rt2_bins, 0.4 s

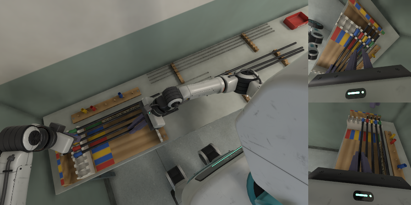R 420 202 72, 9 76 -65, 99 -12 0, 11. L 479 404 169, 20 -2 -98, 76 63 14, 19. Base. Camera 201 147 775, 37 -13 -92, -50 -86 -8

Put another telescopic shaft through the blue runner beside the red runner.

0 131 152 123 128 128 128 240 128 128 128 128 128 128 217 128 128 128
